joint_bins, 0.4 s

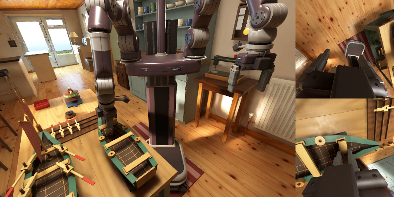R joints 8 36 40 92 -31 25 72, 362 -279 127, -20 -19 -96, -74 -61 28, 21. L joints 16 19 15 110 0 37 -16, 405 288 309, 0 0 -100, 0 -100 0, 94. Torso joints 818. Base. Camera 872 -42 519, -89 -7 -46, -4 100 -6

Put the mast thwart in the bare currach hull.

146 119 130 148 144 83 97 40 128 128 128 128 128 128 128 255 128 128 128 128
